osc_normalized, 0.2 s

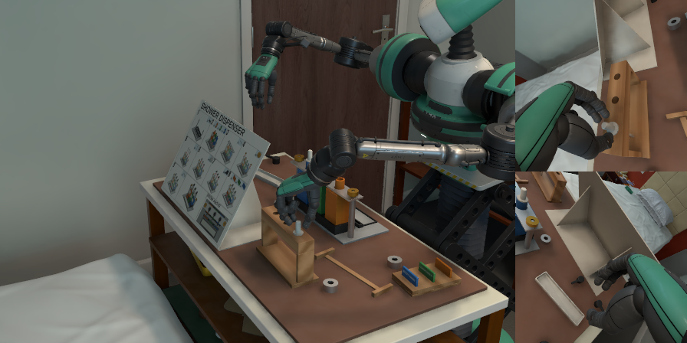R 420 -389 1056, 0 0 -100, 86 50 0, 37, tips 15 21 124, 24 73 125, 6 73 125, -10 40 67, -21 39 60. L 631 166 973, 0 0 -100, -47 88 0, 22, tips 15 -28 124, 24 -65 125, 6 -66 125, -10 -41 66, -21 -39 59. Base. Camera 1270 1227 1627, -42 -82 -40, -89 46 -1

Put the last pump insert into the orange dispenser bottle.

[0.000, 0.000, 0.000, 0.000, 0.000, 0.000, 0.24, 0.000, 0.000, 0.000, 0.000, 0.000, 0.000, 0.000, 0.000, 0.000, 0.000, 0.000, 0.000, 0.000, 0.000, 0.000, 0.001, 0.001, -0.037, 0.000, 0.000, 0.000, 0.72, 0.000, -0.024, 0.000, 0.000, 0.025, 0.000, 0.000, 0.025, 0.000, 0.000, 0.000, 0.000, 0.000, 0.000, 0.000, 0.000, 0.000, 0.000]
